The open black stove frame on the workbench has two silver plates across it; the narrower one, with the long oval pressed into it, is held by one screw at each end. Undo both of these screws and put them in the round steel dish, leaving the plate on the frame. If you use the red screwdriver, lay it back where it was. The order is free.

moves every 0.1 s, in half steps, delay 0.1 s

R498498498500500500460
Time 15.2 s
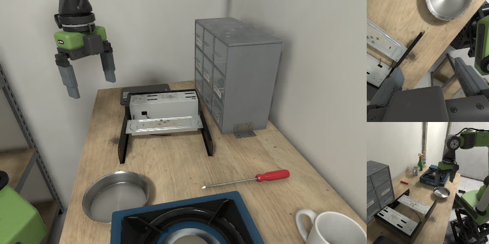C533 R446558380500600500444500417094e402493333

R500506500500506500460
R504518502500518500460
R506528501500526500500
R508534503500532500500
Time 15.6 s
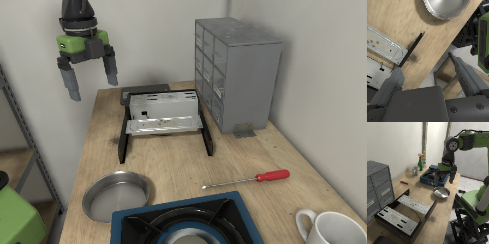C533 R447561381500600500435500424079e403494333

R508538503500534500460
R510538503500534500469
R508538503502534498500
R508538503502536498500
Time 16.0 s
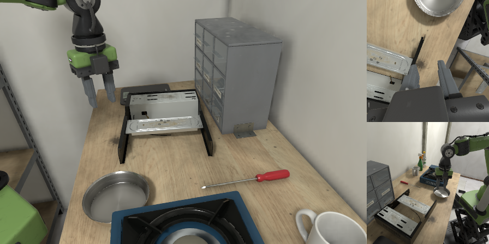C533 R449570382500600500417500444033e408496335

R508538503500536500500
R508538503500534500500
R510538503500534500500
R508538503502534500500
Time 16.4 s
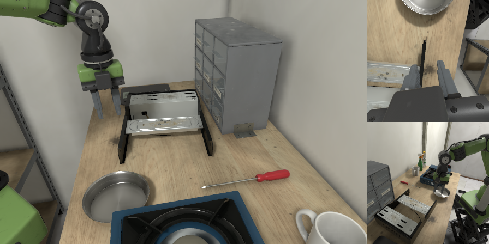C533 R451579383500600500405499468033e413499336

R508542503502534498500
R508548503500532498500
R506554503500524500500
R502554502
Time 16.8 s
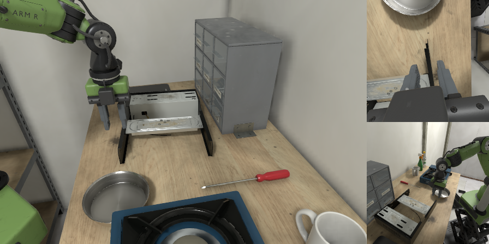C533 R453590384500600500401500490033e418504338

R498538498
R496516498
hold
hold
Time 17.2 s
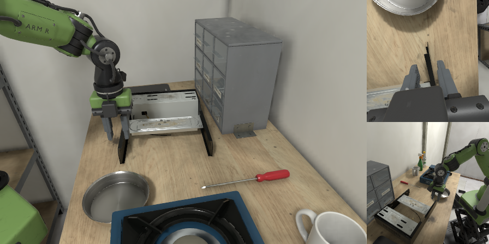C533 R453596384500600500400500491033e420505339

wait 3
R498494498
hold
hold
R498502498
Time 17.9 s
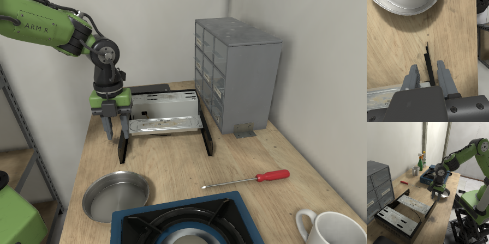C533 R453595384500600500400500490033e420505338

R498518498
R498534498
R498536498
R498526498
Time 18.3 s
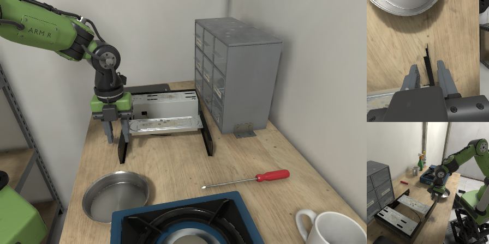C533 R453601384500600500400500490033e422507340

R498518498
R498512500
R498506500
hold
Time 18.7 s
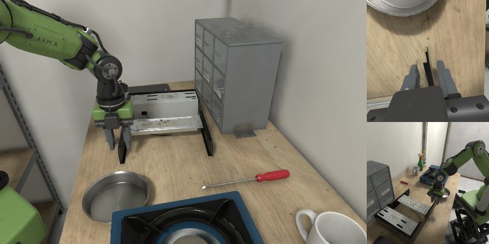C533 R453605384500600500400500490033e423509340

hold
R498498498500500500466
hold
hold
hold
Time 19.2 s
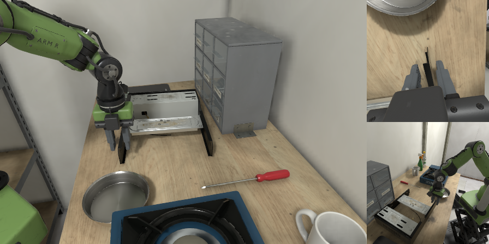C533 R453605384500600500400500490016e423509340

hold
hold
R498498496
R487498485
R473498470
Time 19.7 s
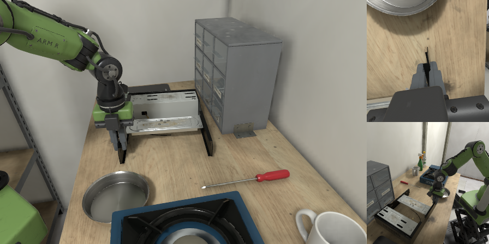C533 R452605383500600500400500490010e423508339

R464498461
R462498461
R464498461
R464498461
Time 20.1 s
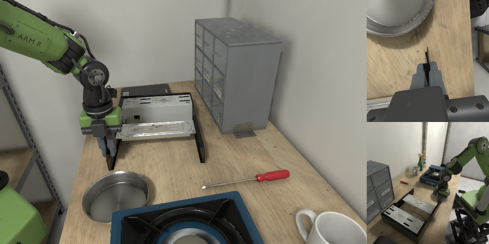C533 R445605375500600501400500491010e420503334

R464498463
R464498463
R464498461
R464498461
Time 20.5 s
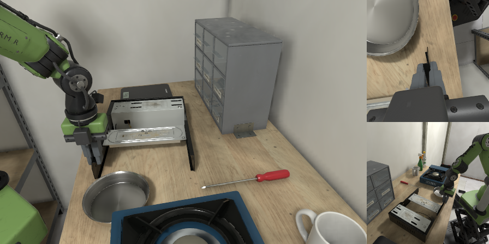C533 R438605368500600501400500491010e416498329

R467498465498500500500
R471498469
R480498480
hold
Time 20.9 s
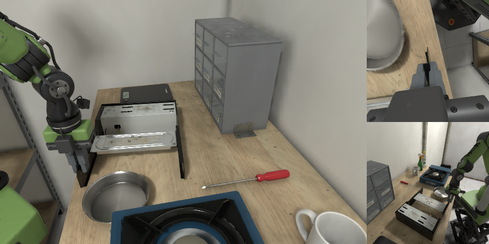C533 R432605362500600501400500491010e412496326

hold
hold
R500498498498498500524
hold
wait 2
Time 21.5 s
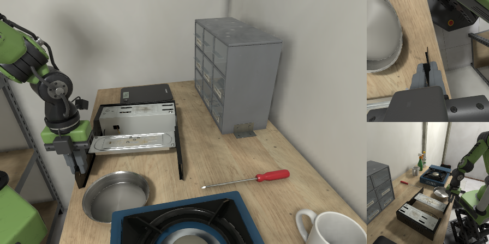C533 R432605361500600500400500491017e412496326

hold
hold
R498482500
R498454500
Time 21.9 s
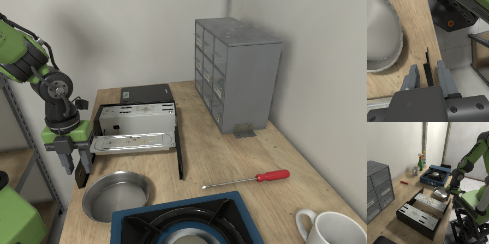C533 R432605361500600500400500491034e412495326

R506432499504504498500
R518422502507510493500
R535440509511518491500
R551472511515524489500
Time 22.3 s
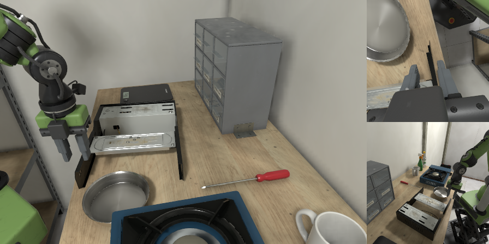C533 R435591362503600503400504496034e403490320

R560496514519528488500
R562500514519530486500
R561500512519530484500
R561500512521528484500
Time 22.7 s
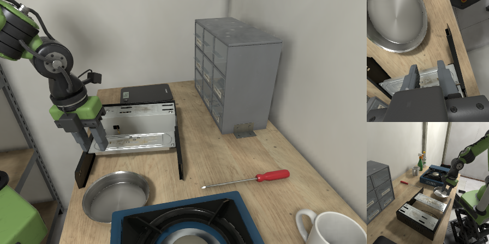C533 R448589365515598514402512518034e406491319

R561500512521528486500
R561498510519530486500
R561498510519530484500
R561498510519528484500
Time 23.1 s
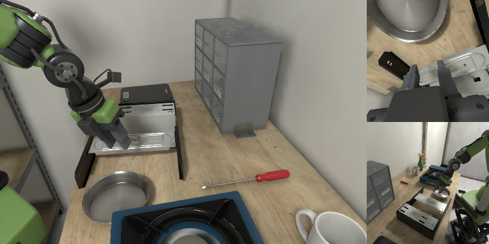C533 R462590368529593523410518541034e411493319

R561498508519528484500
R558498502521528484500
R560496494521530484500
R559494484519530484500
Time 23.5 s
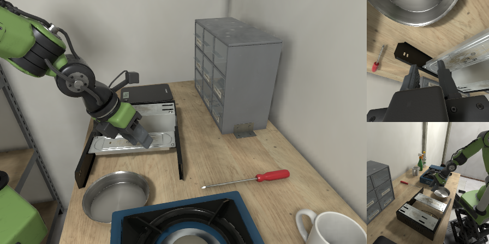C533 R476590369545585528424520561034e416496319

R558496480519528484500
R558496478519528484500
R558494478519528486500
R558494476519530486500
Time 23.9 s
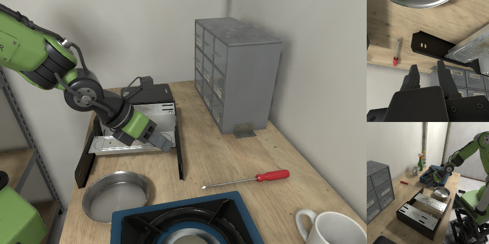C533 R489590365560575528441517579034e421499319

R552496477517528486500e530520497
R543498484515522487500e547532469
R537498484513518489500e565548440
R540494482513520489500e577570426
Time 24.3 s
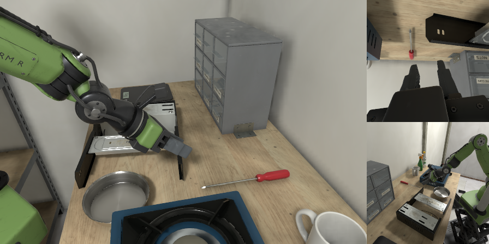C533 R500590361571566524459512590034e431506312

R550492479517524486500e586596428
R554502477519526486500e585616442
R550522477517526486500e575626463
R535544483511520489500e555614487
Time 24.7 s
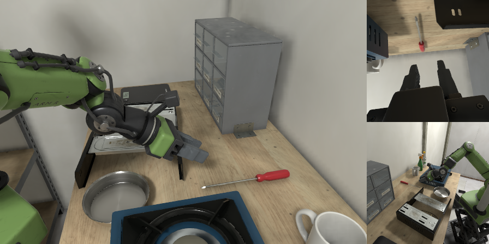C533 R512590356580557518476503597034e447529299

R514558495505510493500e534582501
R500548502
R496522502
hold
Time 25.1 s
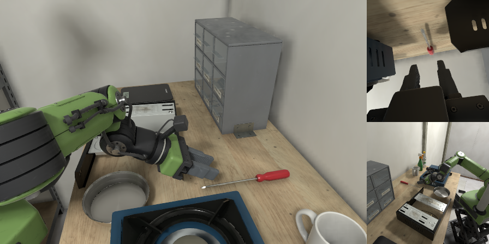C533 R515601355584553514483500599034e452540299

hold
R496498498
R508502501
R535512507
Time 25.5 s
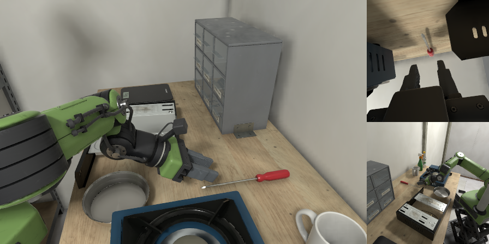C533 R516601355584553515483500599034e452541299

R560520514500498500500
R578526519
R580530516500498500500
R566530516
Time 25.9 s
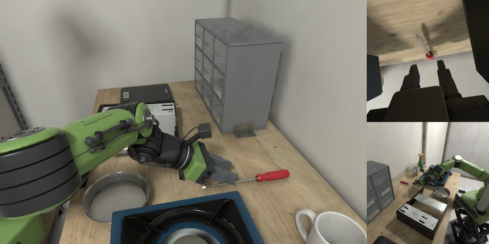C533 R532608358583554515482500598034e455549302

R543526510500498498500
R516520504
R502514500
R498512498
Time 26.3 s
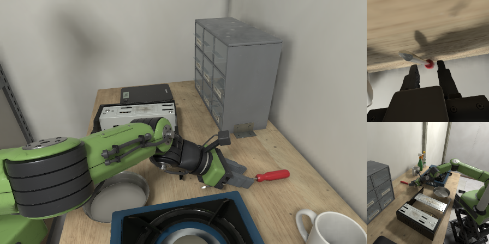C533 R538613360583553515481500598034e456554305

R498510500
hold
hold
R496500500500498500466
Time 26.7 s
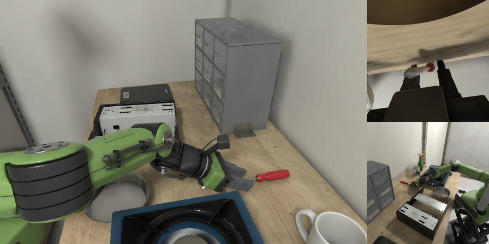C533 R538614359583553516482500598034e456555305

hold
hold
hold
hold
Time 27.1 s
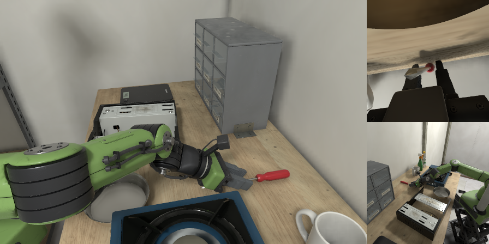C533 R538614360583552517481500598014e456555304

hold
hold
hold
R500488500
R500462500
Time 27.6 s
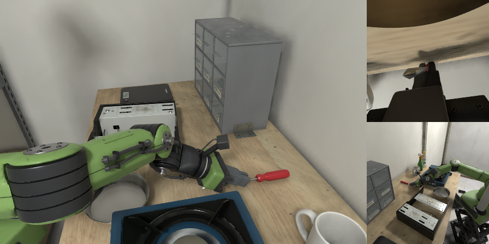C533 R538614359583553516481500598004e456555305

R498438500
R496432498
R496444500
R498470500
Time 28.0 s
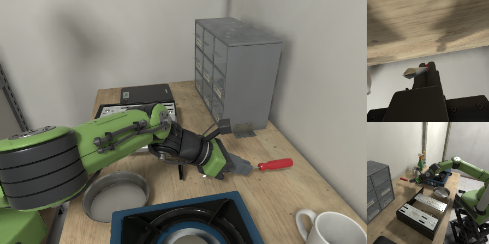C533 R538602360583553516481500598004e454547304

hold
hold
R496466498
R490440501500496500500
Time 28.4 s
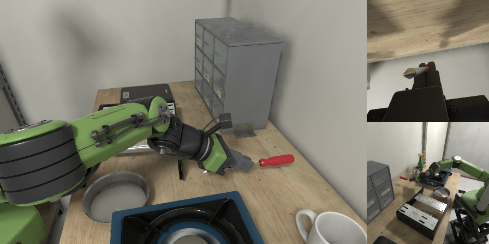C533 R538599360583553516481500598004e454545304

R473446513500484500500
R456466522500472500500
R446478527500464500500
R442484528500462500500
